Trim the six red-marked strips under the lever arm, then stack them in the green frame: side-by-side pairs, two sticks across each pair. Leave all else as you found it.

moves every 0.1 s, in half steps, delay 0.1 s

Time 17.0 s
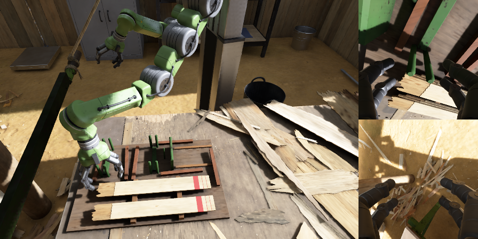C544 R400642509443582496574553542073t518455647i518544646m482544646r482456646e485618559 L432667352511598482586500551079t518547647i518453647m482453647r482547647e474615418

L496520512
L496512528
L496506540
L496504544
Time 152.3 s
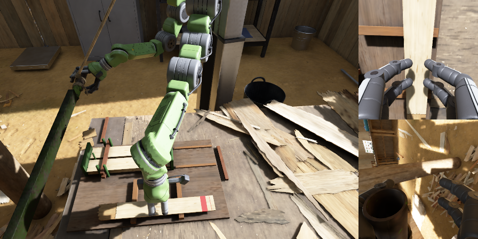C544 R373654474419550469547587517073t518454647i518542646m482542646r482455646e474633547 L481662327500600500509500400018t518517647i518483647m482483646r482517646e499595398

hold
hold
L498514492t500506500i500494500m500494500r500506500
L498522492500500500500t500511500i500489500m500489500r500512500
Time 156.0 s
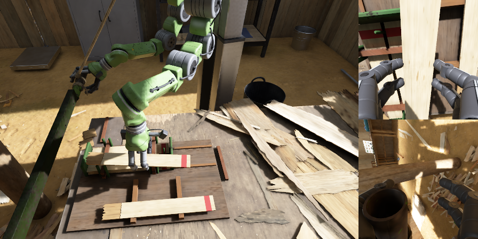C544 R373654474419549469546587517073t518454647i518542646m482542646r482455646e474631547 L464650363500600499495499400045t518531646i518469646m482469646r482531646e497603426

L447504598503514498500
Re514502515 L445506599504514500500e512522570
Re514500515 L445506599503514501500e514530566
L446508600503514501500e516522565
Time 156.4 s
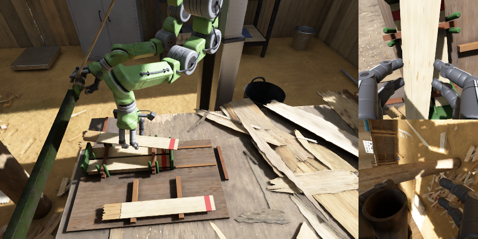C544 R373654474419549469546587517073t518454647i518542646m482542646r482455646e474631547 L454650384500600499486499401045t518531646i518469646m482469646r482531646e497605440

L446506600502512499500e517508560
Re514502515 L447508598502512499500e516508553
L447514598502512499500e516508549
R497528499 L452532587503510501500
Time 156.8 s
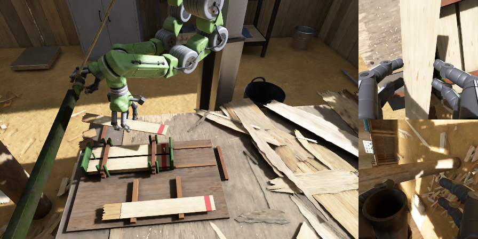C544 R373654474419550469547587517073t518454647i518542646m482542646r482455646e474631547 L443650405500600498477499403045t518531646i518469646m482469646r482531646e498609449

R497552499 L461558570503508501500
R499578498 L474578546503506501500
R499590498t500501500 L485584521
R499586498 L493574504
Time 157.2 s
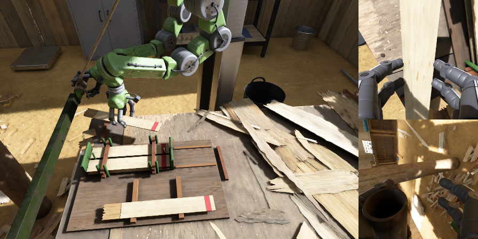C544 R373661474419549469546587517073t518454647i518542646m482542646r482454646e474632547 L437661419500600499472499404045t518531646i518469646m482469646r482531646e499615455

R499574498i500499500m500499500r500503501 L495558496e520514514
R498554497t500502500r500504501e513506513 L497538495e517506513
Ri500498500m500498500r500505501e511506514
R497526499t500503500r500507500
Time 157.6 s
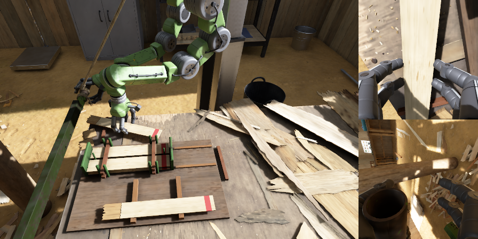C544 R373671474419549469546587516072t518453646i518542646m482542646r482453646e474634547 L437671419500600500472500404045t518531646i518469646m482469646r482531646e500620456

hold
Rt500502500r500505500
Ri500501500m500501500r500504501
Rt500501500r500503501
L495506496
Rt500500501i500501500m500501500r500503501
Ri500501500m500501500 L495506496
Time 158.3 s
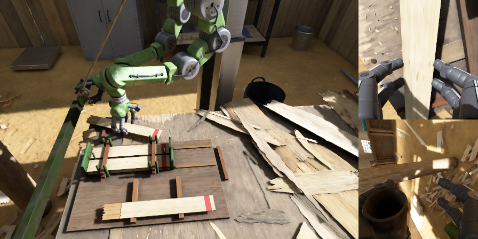C544 R373671474419549468546587516071t518454646i518541646m482541646r482454646e474634547 L437671419500600499472499404045t518531646i518469646m482469646r482531646e500620456

hold
Rt500502500r500505501
R499526498t500505500i500496500m500496500r500509501 L495508496
R499544498t500506500i500495500m500495500 L491512496
R498566497t500504500i500496500m500496500 L488516496502502499500
R498586497t500502500i500499500m500499500r500506500 L486518497
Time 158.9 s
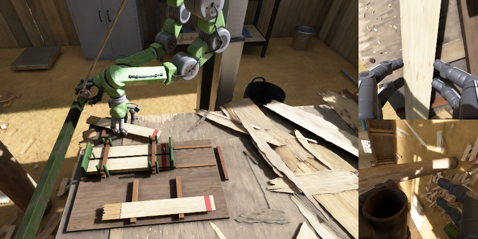C544 R373673474419549468546587516067t518456646i518539646m482539646r482454646e474634547 L436672419500600500472499404045t518531646i518469646m482469646r482531646e500621455

R498590497i500502500m500502500 L488516496501500502500
R498586497t500499500i500503500m500503500r500504501
R500576496i500503500m500503500r500504501
R500564496r500504501
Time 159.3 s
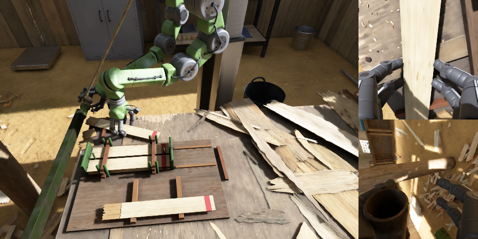C544 R373685473419549468546587515069t518455646i518540646m482540646r482453645e473636546 L435673419499600500471500404045t518531646i518469646m482469646r482531646e499621455

R498554497i500502500m500502500r500505501 L495506496
R499542498
hold
Rt500501500i500501500m500501500r500506501
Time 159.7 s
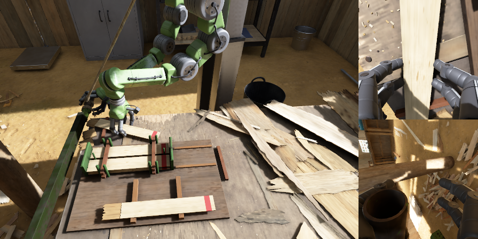C544 R373689473419549468546587515072t518454646i518542646m482542646r482451645e472637544 L435673419499600500471500404045t518531646i518469646m482469646r482531646e499621455

hold
R497524499r500507501 L497502495
R498506501t500503501i500498500m500499500r500509501 L498482489502496499500
R498482501m500497500r500510501 L499460482502492499500
R497452502 L502434468502484499500
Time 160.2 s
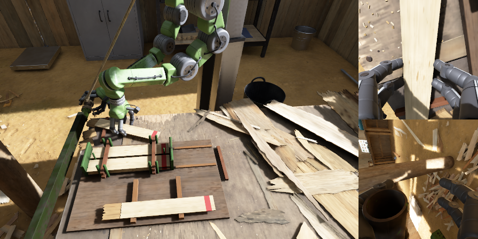C544 R373688473419549468547587515073t518453646i518542646m482542646r482451645e472637545 L435672418499600500472500404045t518531646i518469646m482469646r482531646e499621454

R498432504m500499500r500508501 L507422454501478497500
R498422504r500505501 L510432428499472498500
R498422501t500501500i500501500m500502500 L516456406500470500500
R497434499r500503501 L521482392502470499500
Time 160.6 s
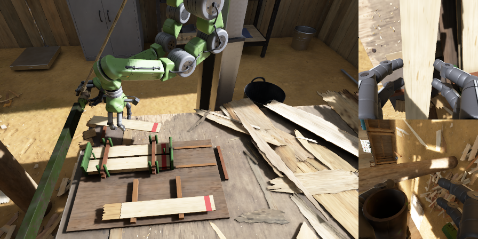C544 R373671474419549468546587516070t518454646i518540646m482540646r482454645e474634547 L437656409499600500487500401045t518531646i518469646m482469646r482531646e496614450

R497444499i500502500 L523498388501472497500
R499464498t500501500r500502501 L523506388499480498500
R499476498m500501500 L521510392499486498500
R499494498 L519512404
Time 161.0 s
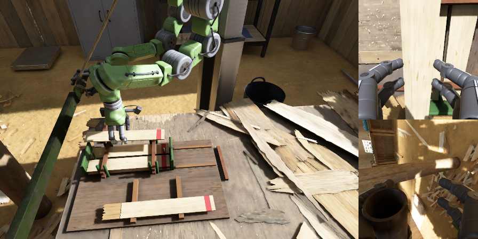C544 R373656474419549469547587517072t518454646i518542646m482542646r482455646e474631547 L442653387500600501506501400045t518531646i518469646m482469646r482531646e491610438

R497506499 L516512418
Rm500501500 L511512437498500501500
Ri500501500 L505510455
L501510474
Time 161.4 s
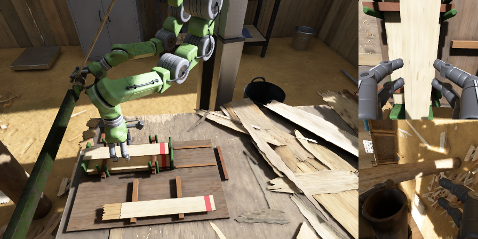C544 R373654474419549469547587517072t518454646i518542646m482542646r482454646e474631547 L446654371500600502509502400045t518531646i518469646m482469646r482531646e489608428

hold
hold
Ri500499500r500503500
Rm500499500
